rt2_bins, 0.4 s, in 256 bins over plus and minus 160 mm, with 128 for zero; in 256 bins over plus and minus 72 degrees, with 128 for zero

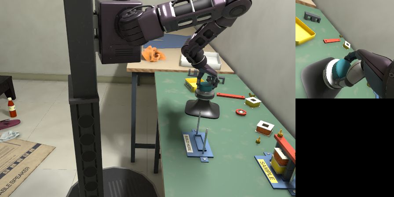R 410 -86 914, 0 -1 -100, 100 -9 0, 50, tips 13 7 105, 20 70 105, 5 69 105, -9 36 47, -18 35 43. Base. Camera -136 -960 1338, 27 85 -44, 96 -29 4

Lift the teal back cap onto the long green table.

0 128 128 129 129 128 132 145 128 128 128 128 128 128 128 128 128 128 128 128 128 128 128 128 128 128
